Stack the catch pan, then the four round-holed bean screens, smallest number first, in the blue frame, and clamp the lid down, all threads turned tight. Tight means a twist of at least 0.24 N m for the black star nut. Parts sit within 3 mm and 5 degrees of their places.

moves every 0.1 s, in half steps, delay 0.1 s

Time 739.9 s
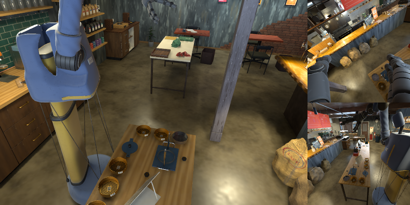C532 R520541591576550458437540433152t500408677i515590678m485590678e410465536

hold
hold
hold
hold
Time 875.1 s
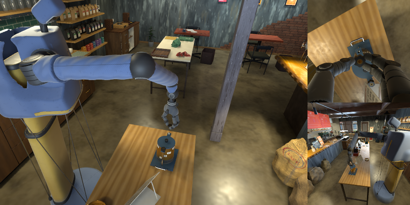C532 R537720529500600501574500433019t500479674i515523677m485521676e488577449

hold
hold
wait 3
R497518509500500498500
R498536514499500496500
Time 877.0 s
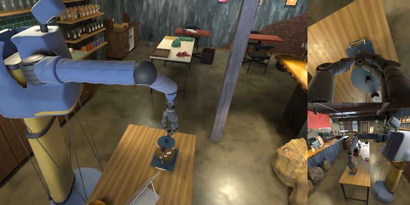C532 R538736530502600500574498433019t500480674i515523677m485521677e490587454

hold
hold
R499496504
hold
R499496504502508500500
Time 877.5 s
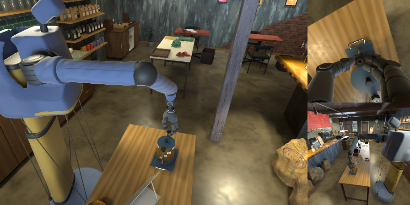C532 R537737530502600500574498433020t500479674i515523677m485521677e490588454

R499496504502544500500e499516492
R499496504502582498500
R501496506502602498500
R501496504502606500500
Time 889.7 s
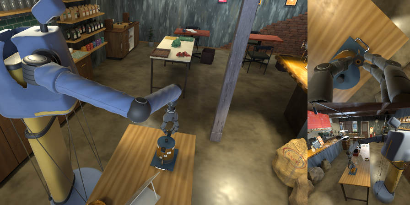C532 R538737530502600500590499544029t500472677i515525678m485523678e484628440

R498496502500400502500m500504500e507472507
R498496502500400500500i500501500
R498496502500400500500
R496496503498400500500e508472511
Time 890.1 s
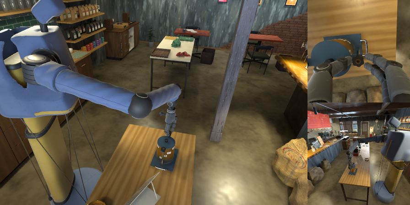C532 R538737530502600500536500593034t500471677i515527678m485527678e485622441

R496498503498400500500i500501500m500501500
R498496500498400500500
R498498500500400502500e505470507
R498496502500400502500
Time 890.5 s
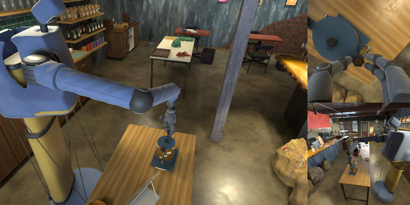C532 R538737530501600499463501593035t500470677i515528678m485528678e487616442

R496496503500400500500
R498496502498400500500
R498498502498400500500e507470519
R498496502500400500500
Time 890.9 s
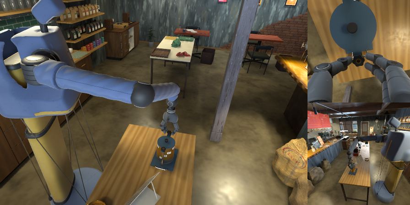C532 R538737530501600499406501534035t500470677i515528678m485528678e489607445

R496496501500404502500
R496496501498410502500
R498496502498414500500
R499496504500408500500
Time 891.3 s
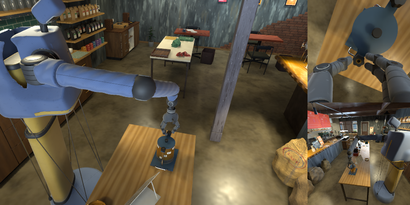C532 R538737530501600499406501466035t500470677i515528678m485528678e489600448

R498496500500402500500
R498498500500396500500
R496496503500396500500
R496496503498396502500
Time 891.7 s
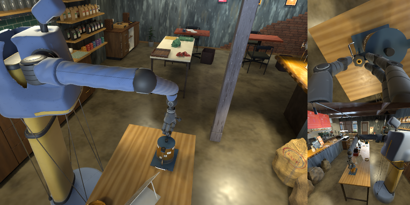C532 R538737530502600499455500411035t500470677i515528678m485528678e490593452

R498496502498396502500
R498498502500396500500e503464530
R496496503500394500500
R496496501500394500500
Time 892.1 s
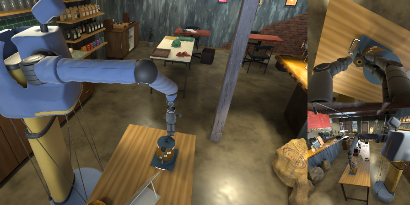C532 R538737530502600499521499402035t500470677i515528678m485528678e491587456

R498496500500398502500
R498496500500432502500
R498498502500472500500
R498498502
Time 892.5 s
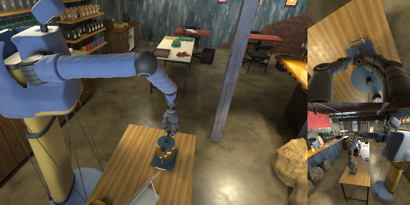C532 R538737530501600500573499432035t500470677i515528678m485528678e491579462

hold
Rt500503500i500498500m500498500
Rt500505500i500496500m500495500
R496498501t500505500e501514496
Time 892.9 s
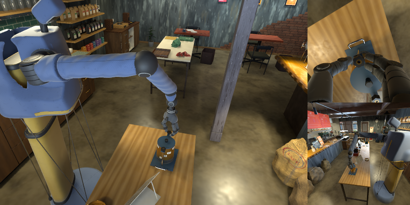C532 R538737530502600500573499432031t500473677i515526678m485526678e491579462

R496498501500502500500t500505500i500496500m500495500e502524488
R496498501500506500500t500504500i500496500m500495500e501528484
R498498500500536500500t500500499i500496500m500500501e501532482
R498498500500574500500t500505498i500498499m500497499
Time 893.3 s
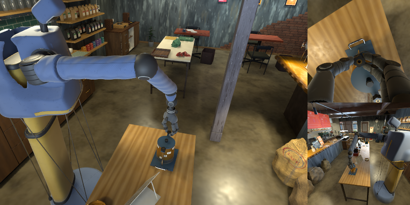C532 R538737530501600500570499428024t500476677i515523678m485523678e491581459

R498498502500596498500t500512496i500493498m500492497
R498498502500604498500t500520493i500489496m500487495
R500496500500606500500t500518493
R500498500500606500500t500517494i500488496m500491497
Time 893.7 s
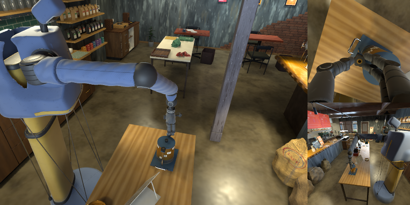C532 R538737530501600500506500400020t500478676i515522678m485519677e490590453

R498498498500606498500t500515494i500489496m500492497
R498496498500604498500t500515495m500493498
R496496499500602500500t500514495i500490497e498540486
R496496499500602500500m500494498
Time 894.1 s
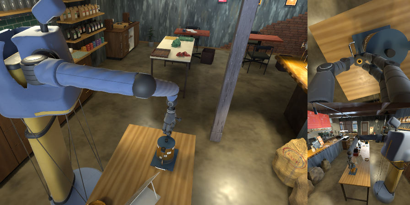C532 R538738530501600500434501425020t500478676i515522677m485519677e489600448

R496496499500596500500t500514495i500491497e499522496
R496498501500588500500t500513495i500492497m500495498
R494498501500586500500
R494496501500592500500i500492498e497536492
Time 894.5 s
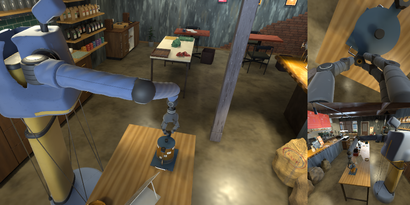C532 R538738530501600500401501485020t500477677i515522677m485519677e489605445

R494496501500598500500m500496499
R494496501500600500500
R492496503500600500500e495536495
R492498503500598500500e495532497
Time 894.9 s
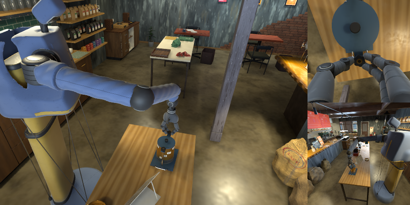C532 R539738529501600501416501555020t500477677i515522678m485519677e487612442

R492498503500598500500t500512496e495532497
R493496505500600500500i500493498
R495496505500600500500
R495498505500600500500m500496499
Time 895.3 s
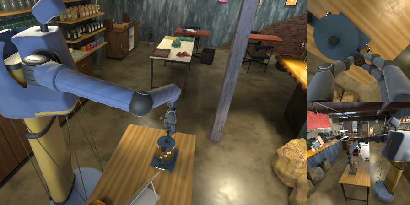C532 R538738529501600500475500597020t500477677i515521678m485519677e486618441

R495496505500600498500e496530503
R495496507500600498500t500511496m500497499
R495496507500600500500
R497496507502600500500i500494498
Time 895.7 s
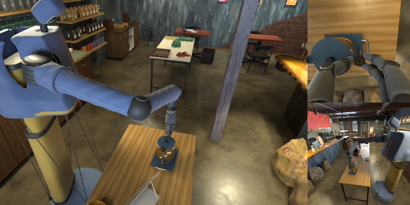C532 R538738529502600500548499588021t500477677i515522678m485519677e485625440

R497496507502598498500e496524503
R497496507500600498500
R499496506500600500500
R499496506502580500500
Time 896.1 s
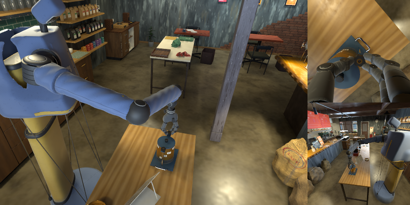C532 R538738529501600500595499533021t500477677i515522678m485519677e483630439

R499496506500542498500
hold
R501496506
hold
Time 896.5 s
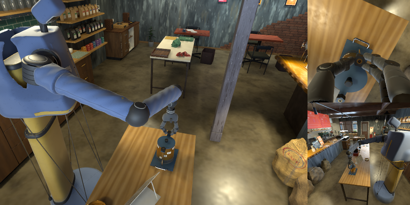C532 R538738529502600499600498505020t500477677i515522678m485519677e483633440

Rt500506498i500496499m500498499e502492502
R501494506502498500500t500501500i500499500m500499500e504482499
R501492506t500499500i500501500m500502500e507478503
R499492504500496500500t500498500i500503500m500503500e507478505
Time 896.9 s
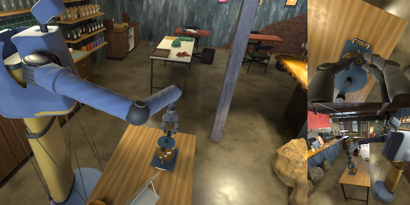C532 R538738529502600500600498505022t500476677i515522678m485519677e483632439

R499494504500476500500t500497499i500504500m500505500e507478505
R499496504500438500500t500496499i500505500m500506500
R496496503500410500500m500506500
R496496503500400500500e507474507
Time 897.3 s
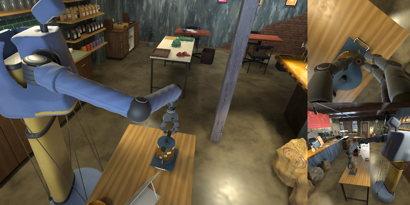C532 R538737530502600500590498543033t500471676i515527678m485526677e484626440

R496496501498400500500
R498496502498400500500
R498496502498400502500e508474513
R498498502498400502500
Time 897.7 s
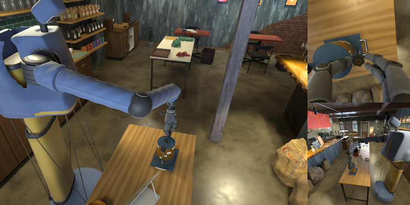C532 R538737530501600500545500589035t500470676i515528678m485528677e486621441

R498496502500398500500
R496498501500398500500e508470511
R498496500500400500500
R498496502498400502500
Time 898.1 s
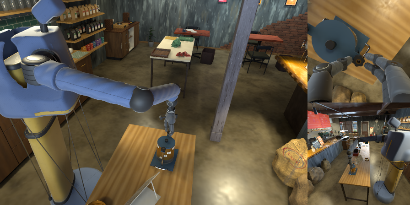C532 R538737530501600500463501593035t500470676i515528678m485528677e487612443

R496496503498400502500
R497498505498400500500e507470519
R498496500500400500500
R498496502500404500500
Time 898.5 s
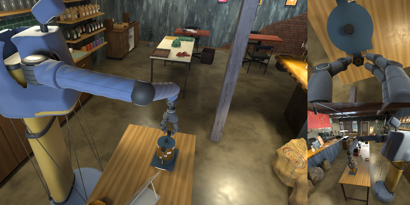C532 R538737530501600499410502543035t500470676i515528678m485528677e489605446

R496496501500412500500
R498496502498412500500
R498498502498406500500
R498496502500402502500
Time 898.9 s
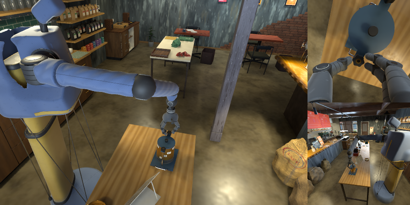C532 R538737530502600499401502485035t500470676i515528678m485528677e489601448

R496496501500400502500
R498496500498400500500
R496498503498398500500
R498496502500396500500e503460528
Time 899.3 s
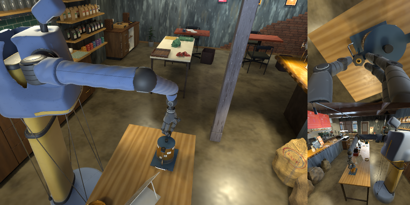C532 R538737530502600499446500416035t500470676i515528678m485528677e490592452

R498496500500394502500
R498496500498394502500
R498494502498394500500
R496498503500394500500
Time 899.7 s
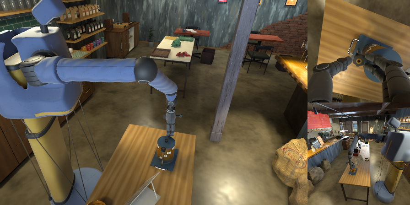C532 R538737530502600499521498402035t500470676i515528678m485528677e491583459

R496496503500394502500e502464538
R498498500500406502500
R498496502500444500500
R496500501500480500500
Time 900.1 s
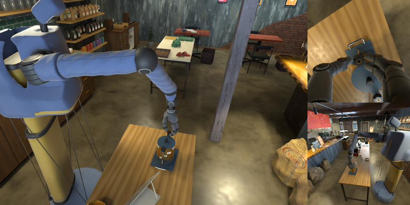C532 R538737530502600500574499433035t500470676i515528678m485528677e491576464

hold
hold
R496498501t500504500i500495500m500496500
R496500501e503522491
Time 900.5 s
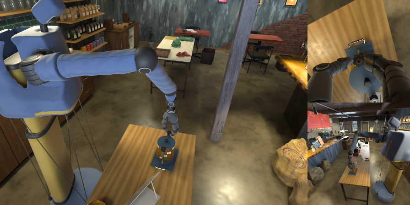C532 R538737530502600500576499435035t500470676i515528678m485528677e490575465

R496500503500504500500t500504500i500495500
R498498500500512500500t500504500i500495500m500496500
R498498500500544498500t500504500i500500501
R496498503500580498500t500499500i500501500m500496501
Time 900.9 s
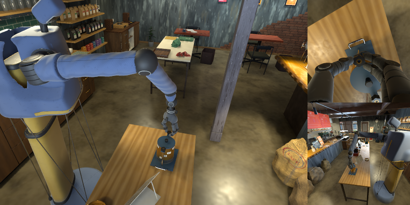C532 R538737530502600500571499430025t500475676i515522678m485523677e491577463

R496498501500600500500t500504499i500496499m500499500
R500498500500604500500t500512496i500489497m500494498
R500498500500604498500t500520492i500485494m500489495
R500498500500606498500i500486495e498544476
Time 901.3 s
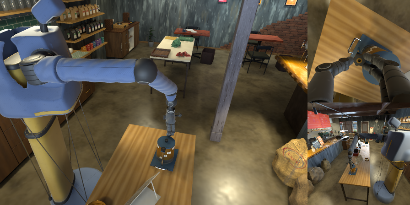C532 R537738530501600500506500400022t500475677i515521678m485519677e491586456

R500496500502606498500t500519493m500491497
R500496498500606500500t500518494m500493498
R500496498500604500500
R498496498500602500500t500517494i500488496
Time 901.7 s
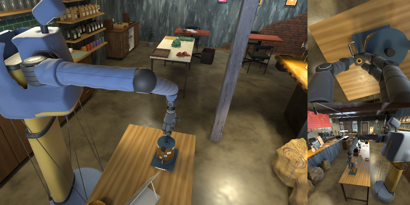C532 R538738530501600500434501425021t500476676i515520678m485518676e490595450

R498496498500602498500e498540486
R495496497500602498500t500516494i500489496m500494498
R495496497500600500500m500495498
R493496497500600500500t500515495i500490497e496536490
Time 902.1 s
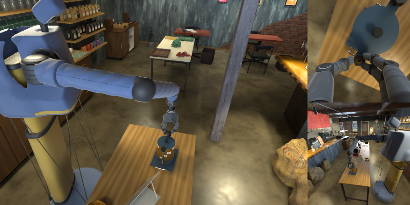C532 R538738530501600500400501501021t500475677i515520678m485518677e488605445

R493496497500600500500
R494496499500600500500
R492496499500602500500i500491497m500496499
R492496499500602500500
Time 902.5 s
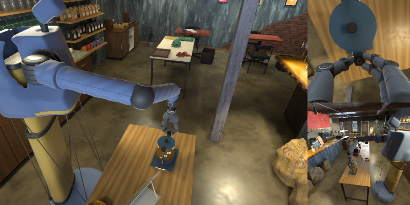C532 R538738530501600500427501569021t500475677i515520678m485518677e487613442

R492496501500600500500t500514495e495534497
R492496503500600500500t500513495e496530499
R492496503500600500500i500491497e496530499
R492496503500600500500m500496498e496532501
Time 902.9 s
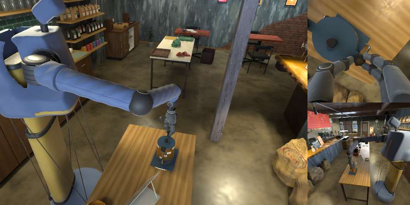C532 R538738529501600500485500599021t500476677i515520678m485519677e486618441

R492496503500600500500i500492497e493532497
R493496505500600498500i500491497e494532499
R493496505500600500500t500513495m500495498e494532501
R495496507500600500500t500514495i500489496m500493498e494530503
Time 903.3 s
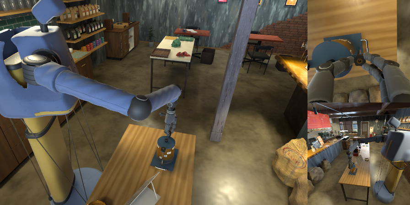C532 R538738529502600500556499583021t500476676i515521678m485519677e485624439

R495496507500600500500i500488496
R497496507500598498500
R497496507502592498500
R499496506502560500500m500494498
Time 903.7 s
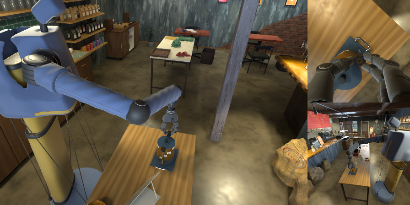C532 R538738529502600500599498516021t500476676i515521678m485519677e483631439

R499496506500524500500
hold
hold
R499494506t500511496i500491497m500496498e505484503
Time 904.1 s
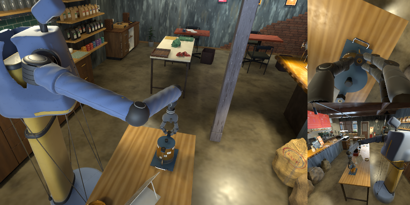C532 R538738529502600500600498505021t500476676i515521678m485519677e483632439

R499492506t500504499i500497499m500498500e507476503
R499492506500496500500t500499500i500501500m500501500e507476505
R499492506500488500500t500498500i500502500m500502500e507476505
R499492504500454500500t500497500i500503500m500503500e507476505
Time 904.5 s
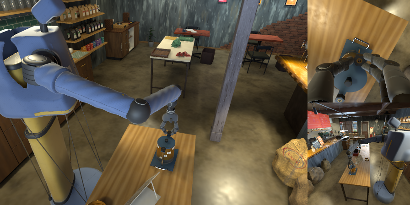C532 R538737529502600500600498507024t500474677i515522678m485520677e484629439

R499494504500420500500t500497499i500504500m500504500e507474505
R498496502498404500500t500497500i500505500m500506501
R496498503498400500500
R498498502498400500500m500504501
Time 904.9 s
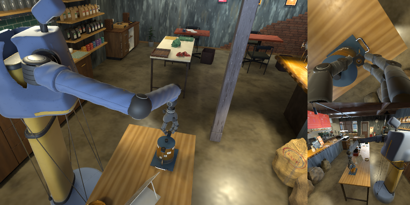C532 R538737530502600500580499560032t500471677i515526678m485525678e485623440

R498498500498400502500e505474507
R498496500500400502500
R498496500500400500500m500501500e508468509
R496498503498402500500
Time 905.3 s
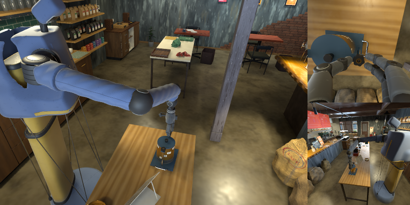C532 R538737529502600500518500598034t500470677i515528678m485527678e486617441

R498494502498402500500
R496496503498400500500e506472513
R496496503500400500500
R496498503498404502500
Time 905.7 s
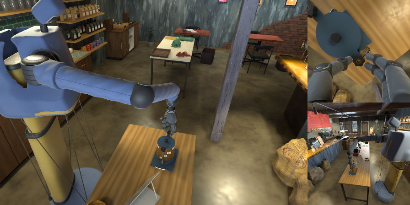C532 R538737530502600500446501584035t500470677i515528678m485528678e488610443

R498496500498410500500e507472517
R498496500500414500500
R498496502500410500500
R496498503498404500500
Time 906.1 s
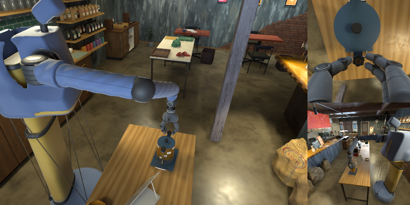C532 R538737529502600500405501532035t500470677i515528678m485528678e489603445

R498496502498400500500
R498496502498398500500
R498496500498396500500
R496496503500394502500
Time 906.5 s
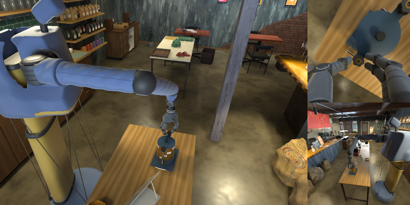C532 R538737530502600499409502459035t500470677i515528678m485528678e490597449

R496498503500396502500
R498496500498396500500e503460528
R498496500498396500500
R498496502500400500500
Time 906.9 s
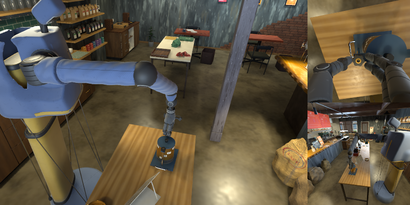C532 R538737530502600499474500403035t500470677i515528678m485528678e490586456

R498496502500436500500
R496498501500476500500
R496496503500496500500
hold
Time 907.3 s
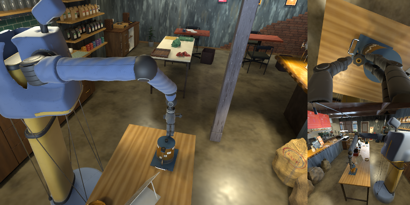C532 R538737529502600500503500400035t500470677i515528678m485528678e490583458

Rt500504500i500497500m500496500
R499500504t500506500i500495500m500495500
Ri500495500m500495500e504522497
R499500504500502500500t500506500i500495500m500495500
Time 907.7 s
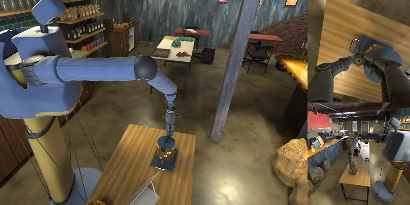C532 R538737530502600500503500400027t500474677i515525678m485524678e490583458

R498498500500508500500t500503499i500498499m500498499e500526486
R496500501500540500500t500507497i500495498m500495498e499538480
R498498500500578498500t500510496i500492497m500492497
R498496502500600498500t500511495i500491497
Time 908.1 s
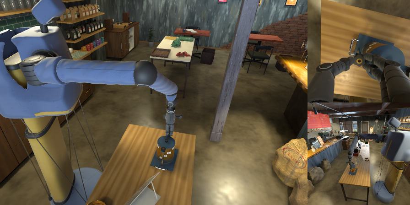C532 R538738530502600500473500404022t500477676i515523678m485520677e490590453

R496496503502606500500t500513495i500490497m500493498
R496496501502604500500t500514494i500489496m500492497
R496496501500602500500t500515494i500488496m500492497
R496496501500600500500e498536490
